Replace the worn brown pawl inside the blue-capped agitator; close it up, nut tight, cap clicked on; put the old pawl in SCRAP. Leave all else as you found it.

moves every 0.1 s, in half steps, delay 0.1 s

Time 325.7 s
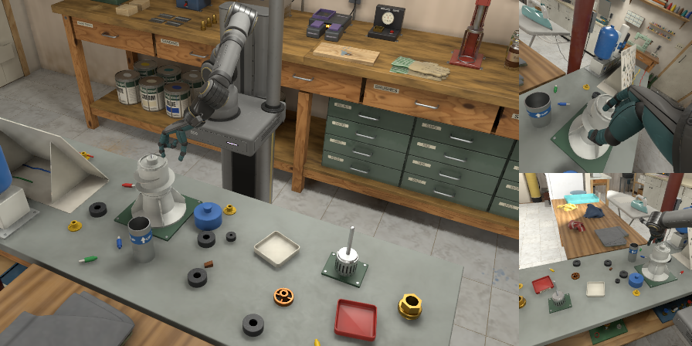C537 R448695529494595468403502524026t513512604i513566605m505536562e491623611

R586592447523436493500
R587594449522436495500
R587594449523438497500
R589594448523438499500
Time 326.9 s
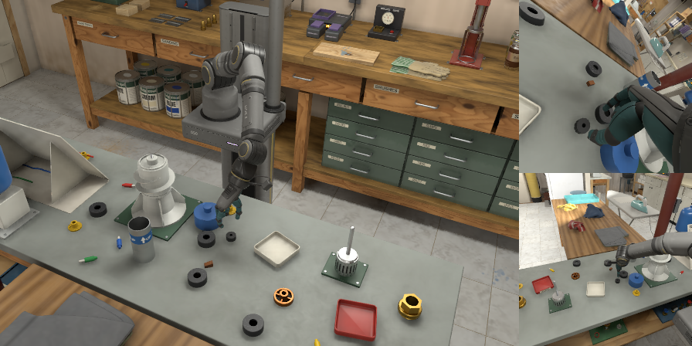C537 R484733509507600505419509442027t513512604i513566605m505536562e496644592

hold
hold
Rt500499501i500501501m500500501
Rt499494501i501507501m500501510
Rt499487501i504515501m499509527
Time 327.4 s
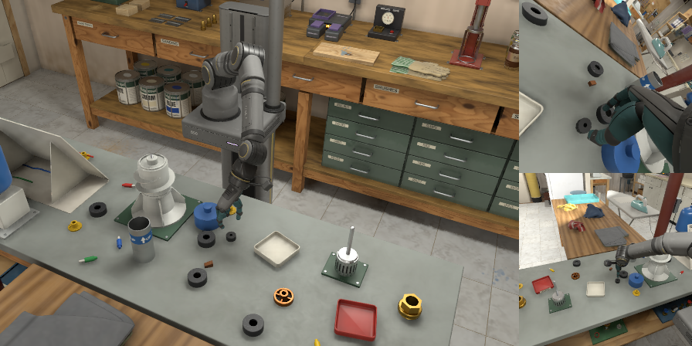C537 R485733509507600506420509441029t513510605i513569606m505536565e496644592

Rt500482499i505517499m500534539
Rt500483498i506515498m501550532
Ri504509498m501541517
Rm501526503
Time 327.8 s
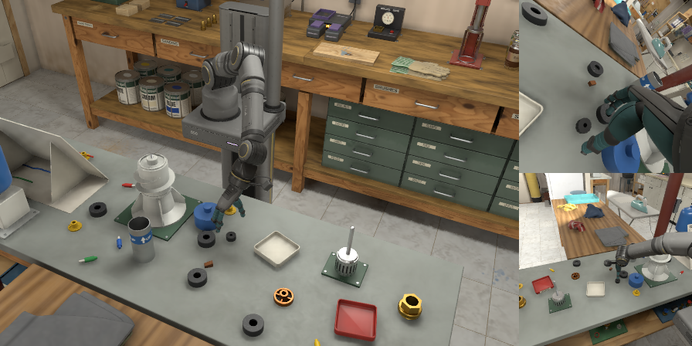C537 R485733509507600506420509441080t512491604i519588605m505580606e496644592

hold
hold
R498508501t500510501i500495501m500495499
R498516501t500516501i500489501m500488499
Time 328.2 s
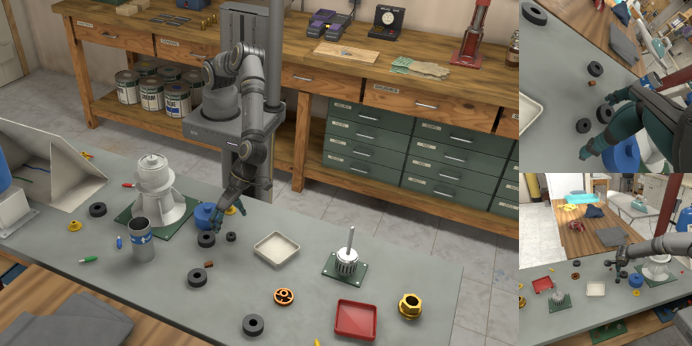C537 R485733509507600506420509441081t512492604i520588605m505588606e496644591

R498524501t500515501i500487501
R498526501t500512500i500489500m500489500
R498528501t500506500i500489500m500488500
R498526501t500506500i500490500m500489500
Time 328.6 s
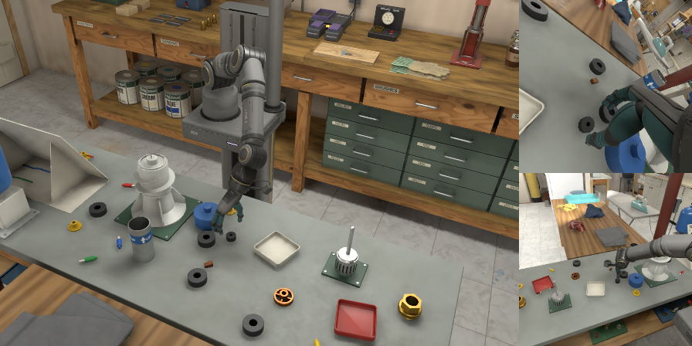C537 R485737509507600506420509441052t512508605i520572606m505573605e497646590

R498524501i500501500m501500500
R498524501t501509500i500500499m501500500
R500522500t500502500i500497500m500497500
R500520500498500501500t500502500i500496500m500496500
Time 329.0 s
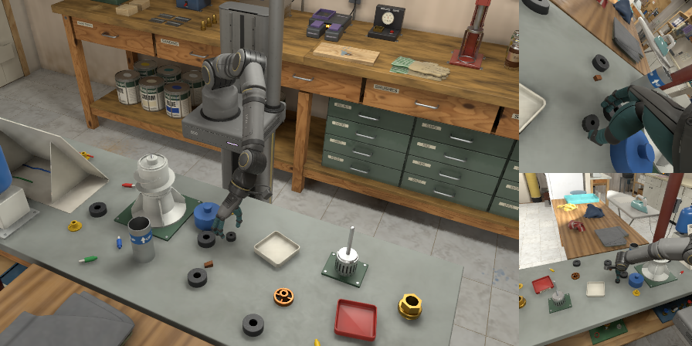C537 R485742509507600506419509441042t513515605i520569605m506569605e497648589

R501518502t500498500i500498500m500498500
R501518502t500499500i500499500m500499500
R501516502m500499500
R500516500
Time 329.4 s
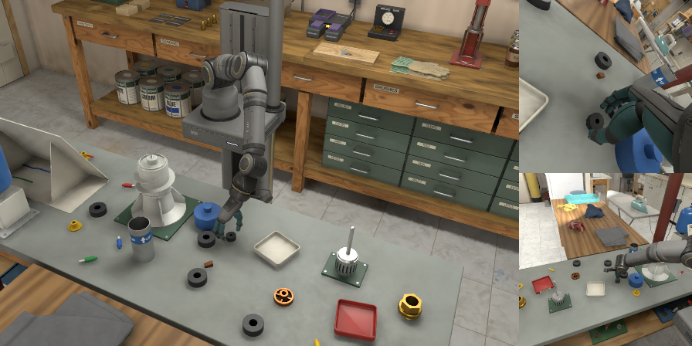C537 R485745509507600505419509441041t513513605i520566605m506566605e498650589

R498516501
R498516501
hold
hold
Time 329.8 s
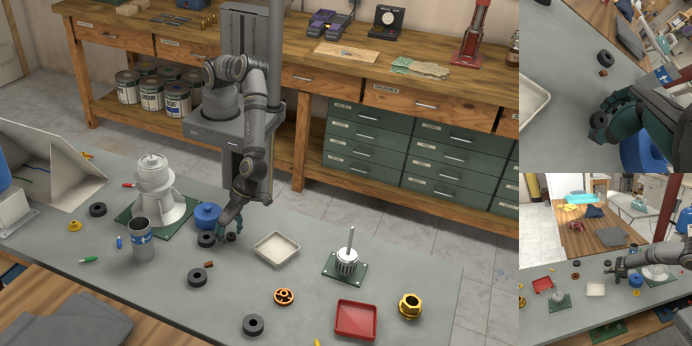C537 R485747509507600505419508441040t513513605i520566605m506566605e499652588

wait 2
Rt500505500i500495500m500495500
hold
Rt500505500i500495500m500495500
Rt500505500i500495500m500495500
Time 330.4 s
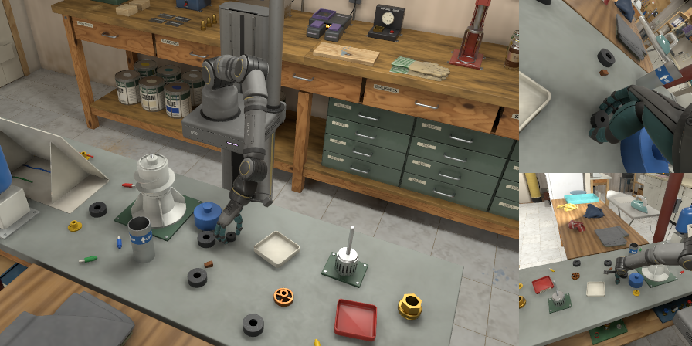C537 R485748509507600505419509441032t513517605i520562605m506562605e499652588

Rt500504500i500495500m500495500
Rt500504500i500495500m500495500
Rt500502500i500495500m500497500
Rt500501500i500499500m500499500
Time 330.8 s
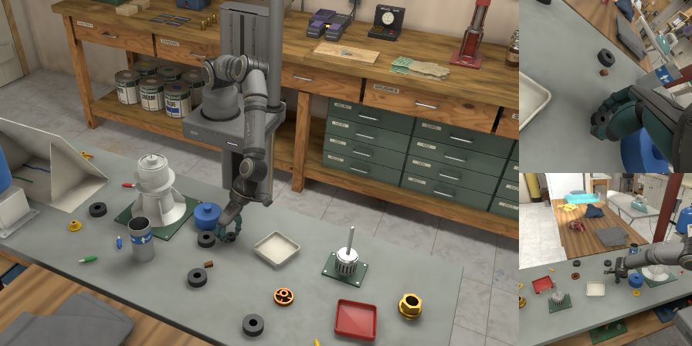C537 R485748509507600505419509441025t513520605i520557606m506557606e499652588

Rt500507498i500498499m500497499
Rt501512497i500496499m500495498
Rt501515496i499494498m500493497
Ri499493498
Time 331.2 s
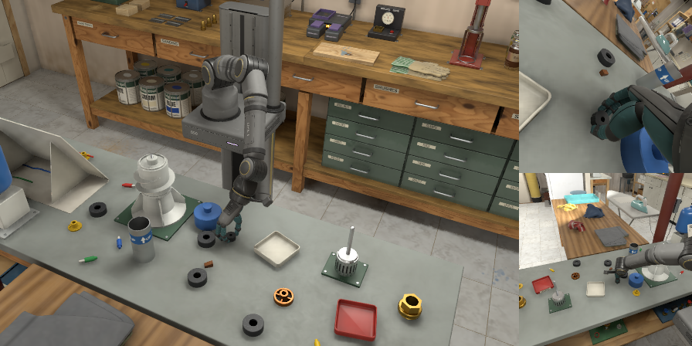C537 R485748509507600505419509441023t513521604i520556605m506557605e499652588

Rt501514496i499493498m499492497
hold
hold
R498470501
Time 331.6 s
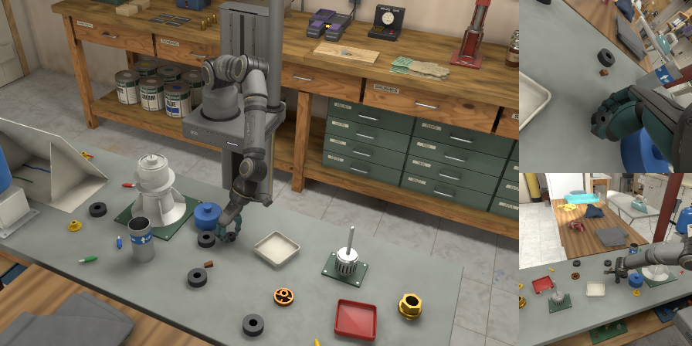C537 R485748509507600505419509441022t513522604i520555605m505557605e499652588

R497440503500496500500
R482412509500474500500
R466404518500450500500
R450406525500428500500
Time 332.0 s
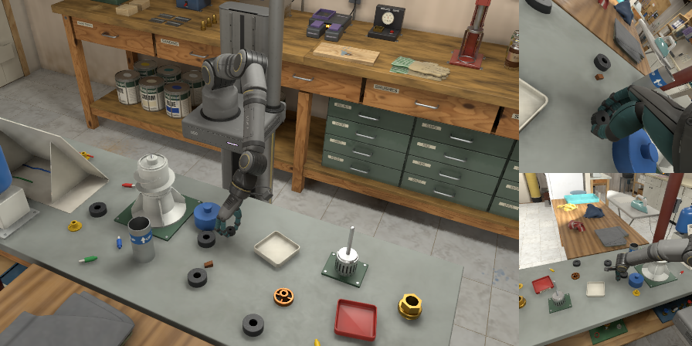C537 R484738510507600505424508436022t513522604i520555605m505557605e495642592

R441414531502416499500
R439418531502412499500
R439420531500410500500
R439418531500408500500
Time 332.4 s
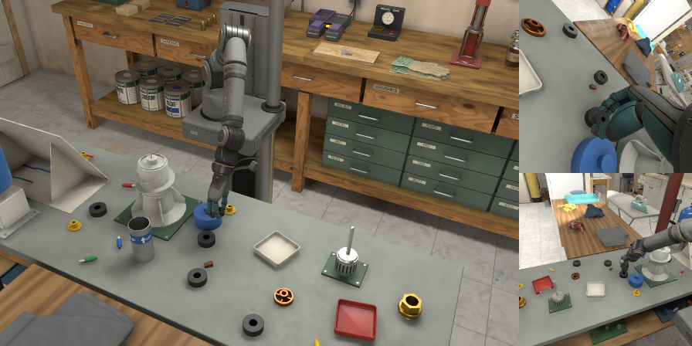C537 R475724515504600509461510408022t513522604i520555605m505557605e478627600

R438418532498408501500
R437416530499408498500e371478560
R437414530499408498500e387490555
R439414530499408498500
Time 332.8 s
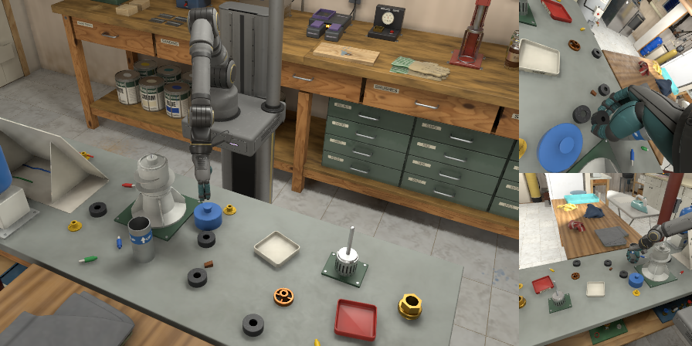C537 R464711520498600509512510401022t513522604i520555605m505557605e456622610

R439414530498408496500
R439418530498408496500
R438422532500408496500
R436428533501408497500
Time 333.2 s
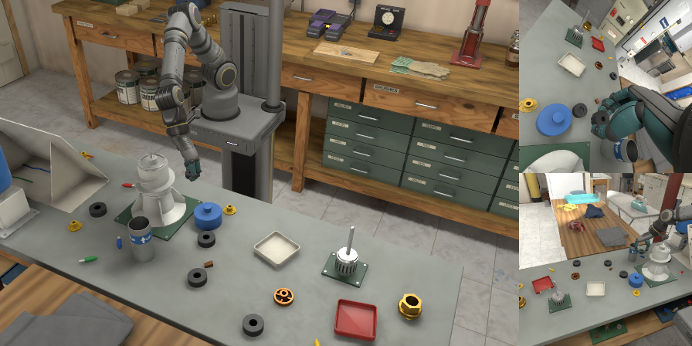C537 R455698525494600507560509420022t513522604i520555605m505557605e444624615

R433434536501408497500
R427442539501408497500
R424452540501408497500
R416468543504410498500
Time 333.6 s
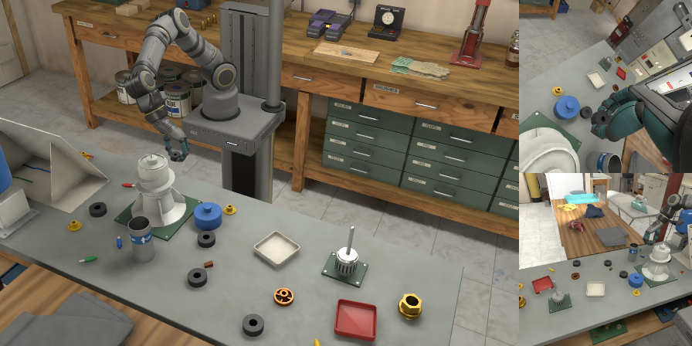C537 R444687531491600502592509461022t513522604i520555605m505557605e435630613

R415484546504410498500
R422504543504410498500
R436518535502410499500
R460530523502420499500
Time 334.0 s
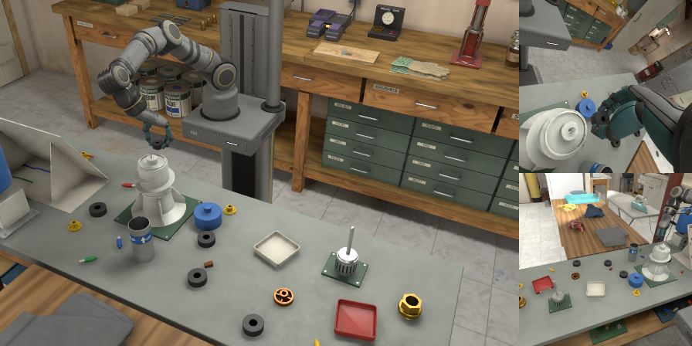C537 R430684538491600498599509511022t513522604i520555605m505557605e431639606

R481532512502434499500
R493524505503458501500
R498514501
hold
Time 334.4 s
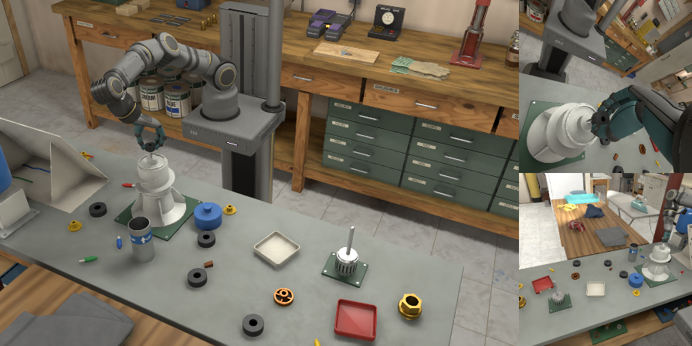C537 R427689540492600495589509545022t513522604i520555605m505557605e431643602

hold
hold
R500504504
R499510507
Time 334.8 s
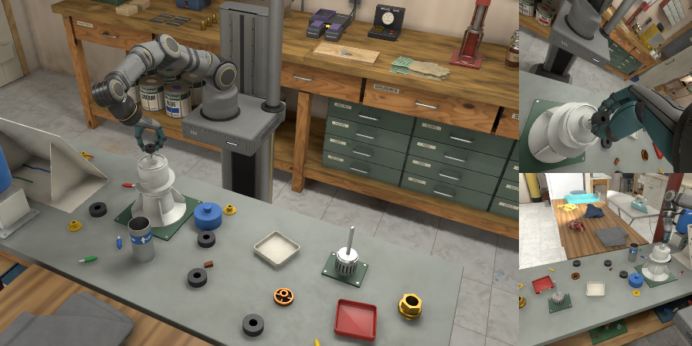C537 R427690540492600496588509546022t513522604i520555605m505557605e431644601

R499514507
R497516503
R498518501
R498518501
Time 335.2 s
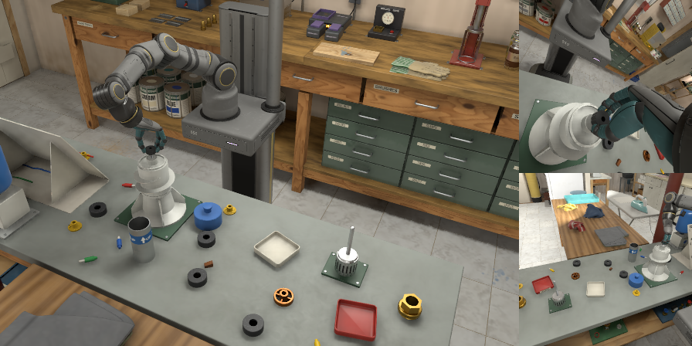C537 R427692540492600496588509546021t513522604i520555605m505557605e430643602

hold
hold
R498502501t500513497i499493498m500492497
hold
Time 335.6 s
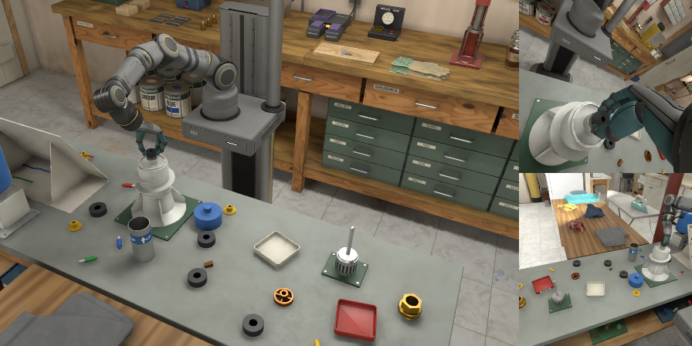C537 R427694540492600496588509546022t513522604i520555605m505556605e430644603

hold
R500500500500548500500t501516496i498492498
R502500499500596500500m500492497
R503498497500634500500
R503498497499646498500
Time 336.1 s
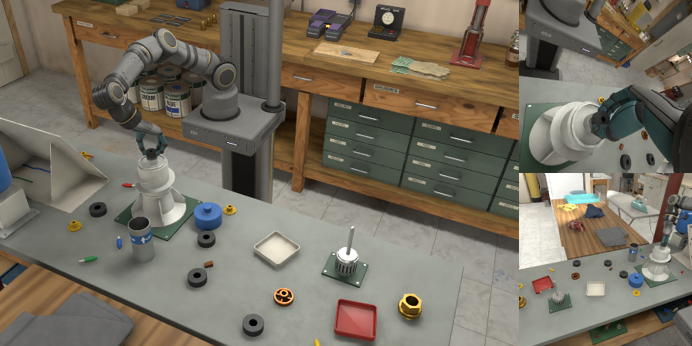C537 R427694540491600499599509508022t512522605i519555605m505556605e429638610

R502500495499650498500
R502500495499652498500
R502500495499652498500
R500500494500652500500
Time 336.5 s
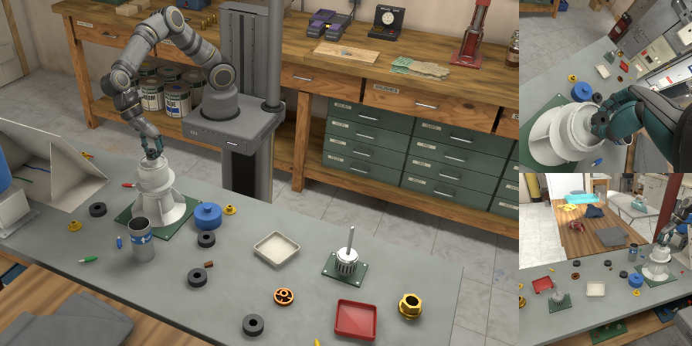C537 R428694540494600507571509430022t512521605i519554605m505556605e437624624

R498500494500650500500t502518495
R498500494500648500500
R496500495498640501500
R496500495498630501500
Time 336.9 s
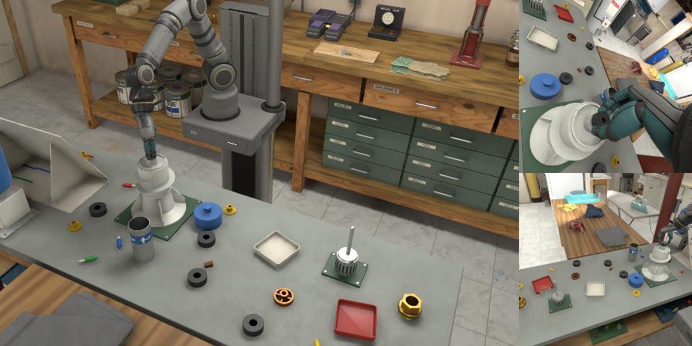C537 R427694540501599510494510401021t511521605i519554605m505556605e454615628

R496500495498624501500e561492490
R496500495498620501500
R496498495499622503500
R494500496501630502500
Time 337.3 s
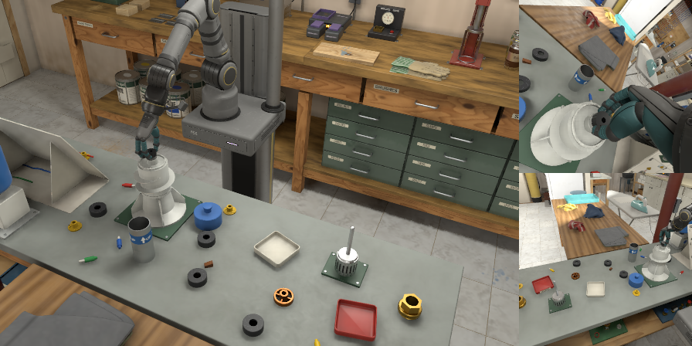C537 R427694539508599507431510428021t511521605i519554605m505556605e462614626

R494500496502640504500e507520434
R493500499502646504500t505518495
R493500499502650506500
R494500500503650503500
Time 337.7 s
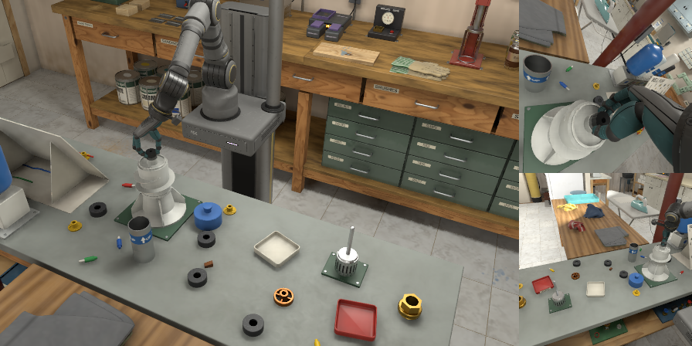C537 R427694539511599499401511501021t511521605i519554605m505556605e463618615

R496500500503652503500
R496500502503650501500
R498500501503650501500
R499500503503650501500
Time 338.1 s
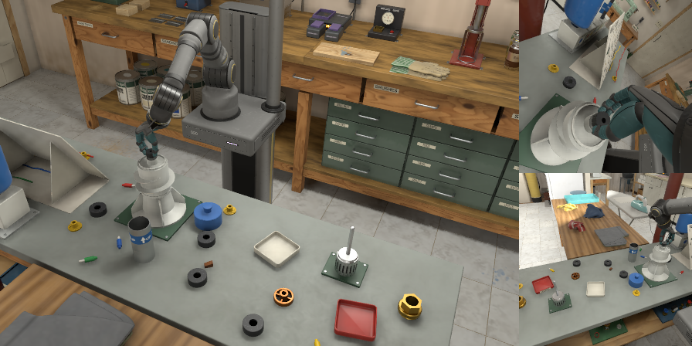C537 R426694540506599492436510576021t511521605i519554605m505556605e461628599

R499500503504642500500
R498500501504602498500t506517495
R498500501504556498500
hold
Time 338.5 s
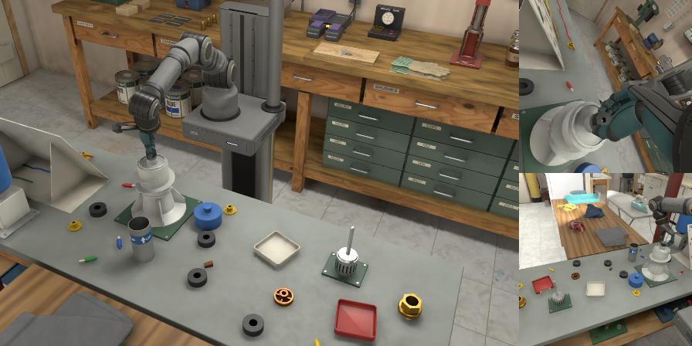C537 R426694540501600491495509599021t511522604i519555605m505557605e456638592

R497498499
hold
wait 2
R499500498500496500500t503508498i500496499m500495499
R503500497500494500500t500499500i500499500m500499500
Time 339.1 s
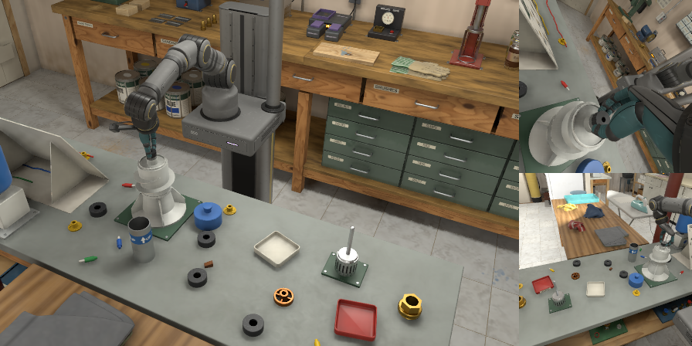C537 R426694540501600491498509600021t512522604i519555605m505557605e456638591

R503500497500488500500i500501500m500501500
R501500497500476500500t500498500i499501500m500502500
R501500497500438500500t500498500i499502500m500502500
R499500498500398500500t500497500i500502500m500502500
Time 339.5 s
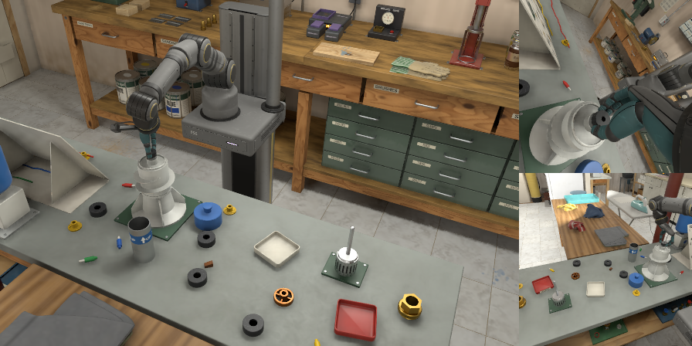C537 R426694540501600491489509599026t512520604i519558606m505559605e457636592

R500500500500366500500t500494500i500507500m500507500
R498498501501354502500i501507499m500507499
R498498501501350502500
R499498498501352502500i501501500m500500499
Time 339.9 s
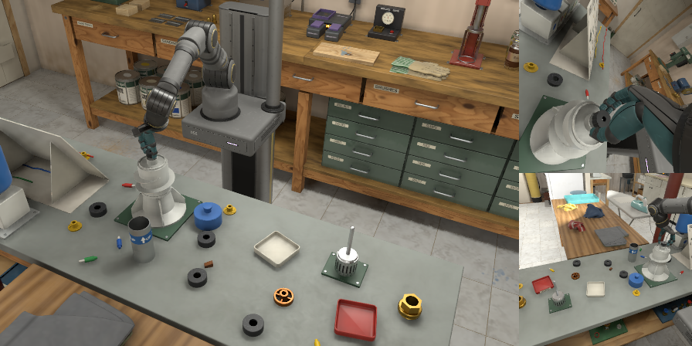C537 R427694540507600494426509567038t512515604i519564605m505566605e463625603

R499500498500352500500m500498500
R499500498500352500500
R500500500500350500500
R502500499498352501500
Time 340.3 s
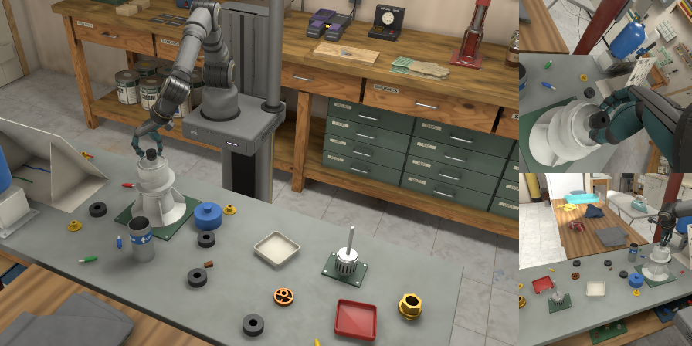C537 R427694539509600501401510488038t512514604i520565605m505565605e464617618

R500498500498364501500
R499498498498378501500
R497498497498390501500
R497498497498394501500
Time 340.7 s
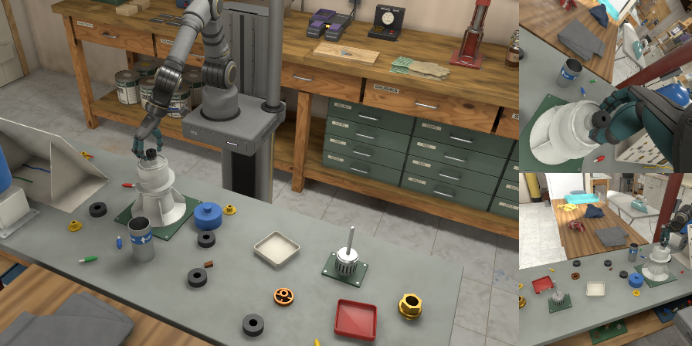C537 R427694540506600508437510423038t512514604i520565605m505565605e463614626

R497498497498394501500e460504503
R497498499498386501500
R499498498497374499500
R501498497497360499500
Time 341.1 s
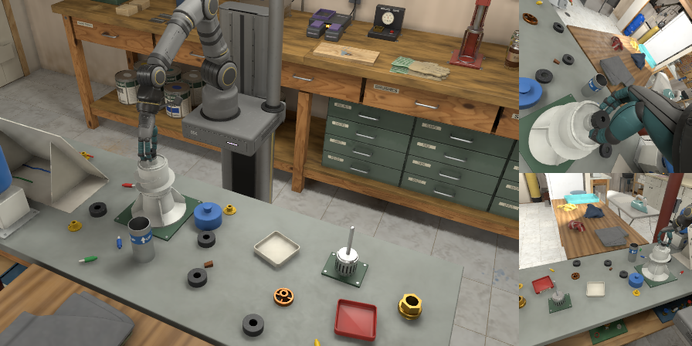C537 R427694540500599510493510401038t512514604i520565605m505565605e456615626

R501498497497352497500
R500498500497350499500
R498498501499350498500
R499500503500352500500
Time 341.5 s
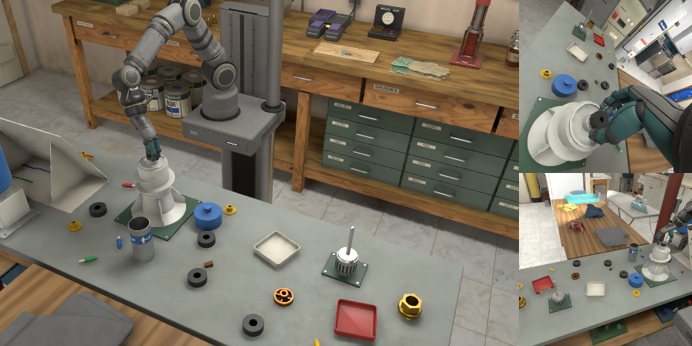C537 R427694539494600506569509428038t512514604i520565605m505565605e441623619

R499500503500352500500
R499502503500352500500
R497500503500352500500
R499500503502374499500
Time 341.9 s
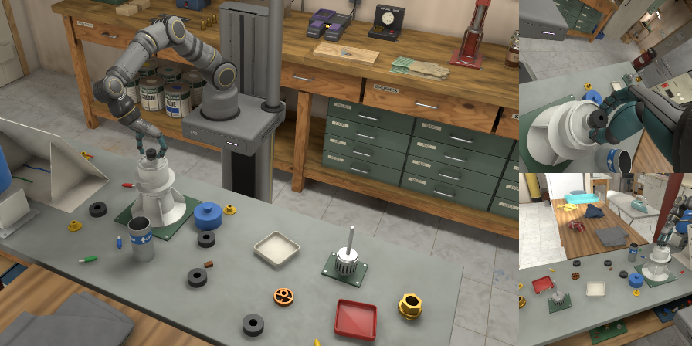C537 R427694539491600499599509505038t512514604i520565605m505565605e434637606

R499500503502418499500
hold
hold
hold
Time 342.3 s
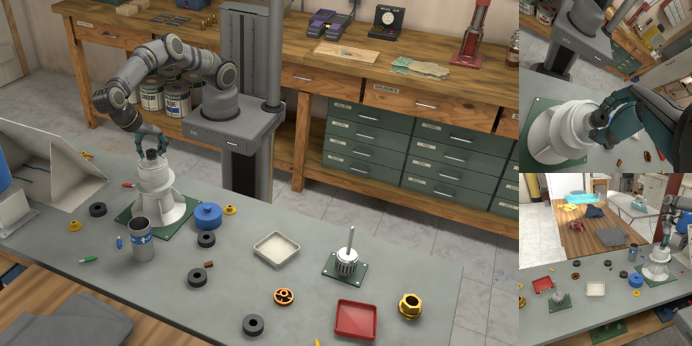C537 R427694540493600496587508549038t512514604i520565605m505565605e435642600

hold
Rt501502500i500497500m500499501
Rt501505500i500495500m500496501
Ri500494500m500495500
Rt500505500i500494500m500494500
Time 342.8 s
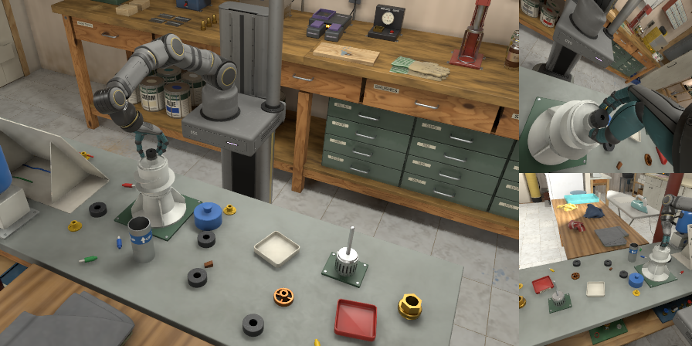C537 R427694540493600496587508549033t513517604i520561605m505563606e435642600

Rt500504500i500494500m500494500
Rt500504500i500499500m500495500
Rt500504500
Rt500501500i499496499m500498499
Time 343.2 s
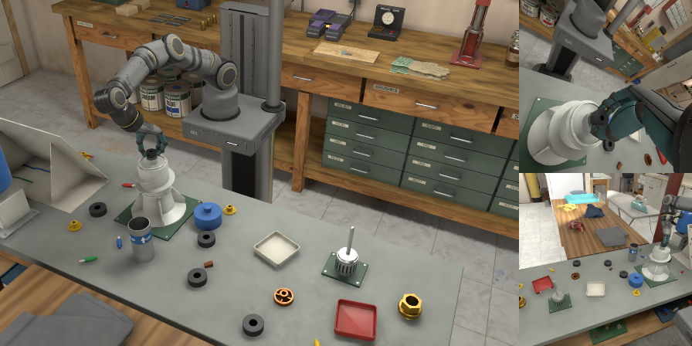C537 R427694540493600496587508549024t513521605i520558606m505557606e435642600

Rt500507498i499492498m500495498
Rt501511497i499490498m500493497
R498500501500504500500t501512497
R497500499500544500500t501513496i499490497m500493497
R499500498500590500500t501515495i498489497m500492497
R499500498500630500500t501515496
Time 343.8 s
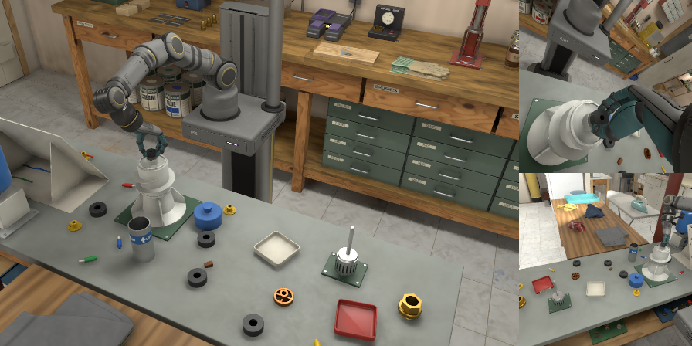C537 R427694540492600497595509531021t512522604i521557605m506556605e434639603

R499500498500646500500t502514496
R497498499500652500500
R497498499500654500500
R497500499500654500500t503516496i499491498m499494499
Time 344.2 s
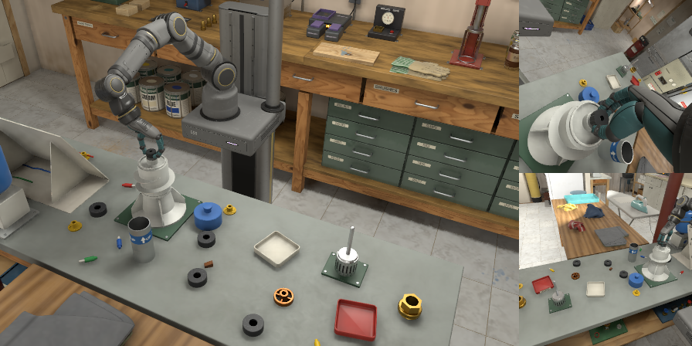C537 R427694540492600505586509450021t512521604i520556605m506555605e438626616

R497500499500654500500
R497500499500650500500
R497500499498648501500
R497500499498638501500
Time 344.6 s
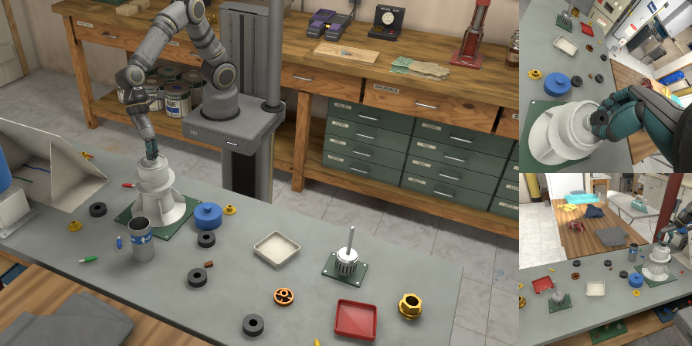C537 R427694540499599510517510402021t511521604i521555606m505554605e453616625

R498500501498626501500e572482511
R499500498498618501500
R501500497498614501500t505516495m500495497e549498488
R499500498499616503500
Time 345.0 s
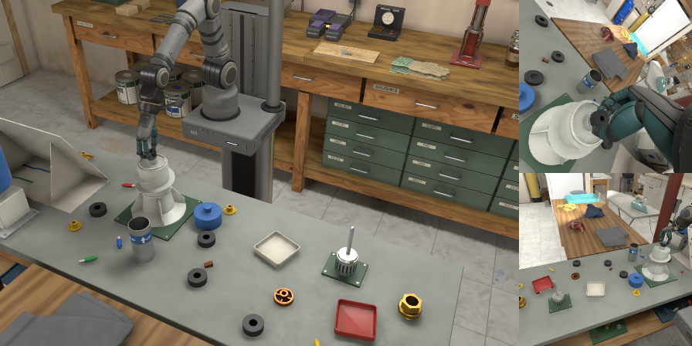C537 R427694540506600508449510415021t511522604i521556606m505555605e463614626

R501500497501622502500
R499500498502634504500e528516443
R498500496502644504500
R498498496502650504500
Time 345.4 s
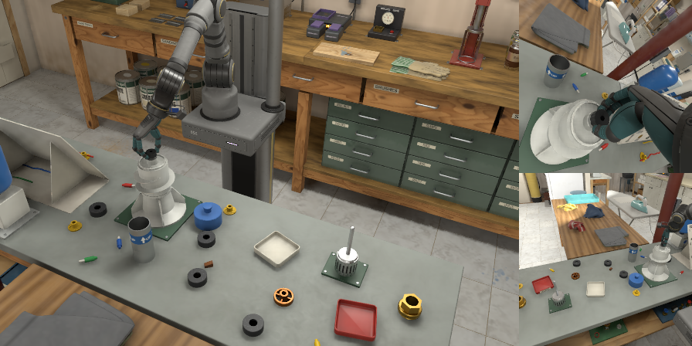C537 R427695540510599502405511471021t511522604i521556606m505555604e468616619

R498498496503652503500
R499498498503654503500
R501500497503654503500t507516496m500494499
R501500497503652501500
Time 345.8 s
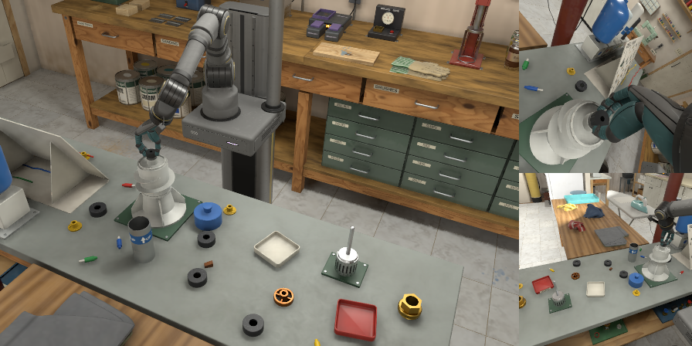C537 R427694540508599494417510555021t511521604i521556606m505555605e470625603

R500500496503652501500
R500500496502652499500
R498500496504626498500
R498500496504578498500i497490497
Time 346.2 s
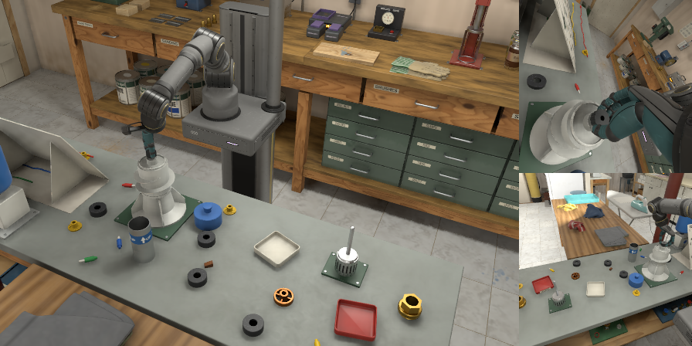C537 R427694540501600490487510599021t512522604i521557606m505556606e464637590

hold
hold
R497500499500502500500
hold
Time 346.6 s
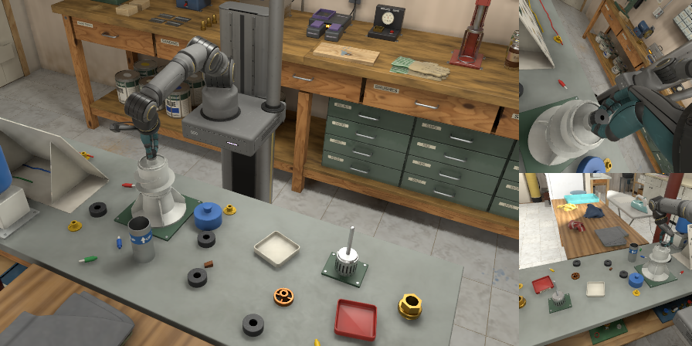C537 R427694540500600491502509600021t513523604i520557606m505556606e462640588

hold
hold
R495500498500496500500t504511497i499491498m500495498
R495500498500494500500t501504499i500497499m500498499
R495500498500488500500t500499500i500501500m500501500
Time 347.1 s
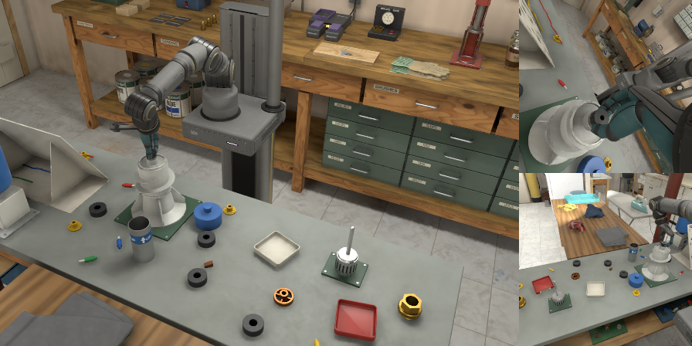C537 R427694540500600491502509600022t513522604i520558606m505556605e462639589

R495500498502474499500t500499500i500501500m500501500
R496500500502436499500t500498500i500501500m500502500
R496500500501396502500t501497500i500502500m500502500
R497498499501366502500t501494500i500505500m500506500
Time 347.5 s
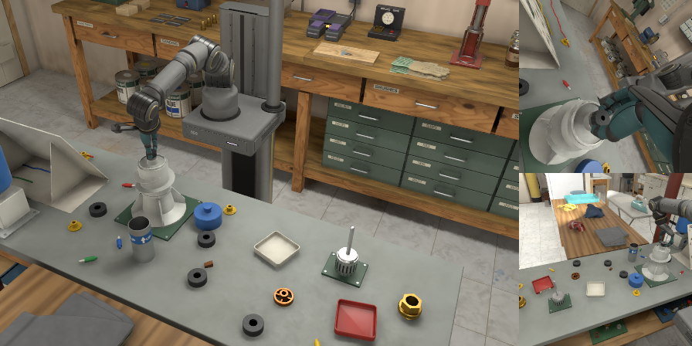C537 R427695540502600491482509598026t513520604i520560606m504559606e465636591

R497498499501352502500t500494500i500506499m501507499
R499498498501348502500i500504499m501505499
R499498498501348502500m501502500
R499500498500350500500
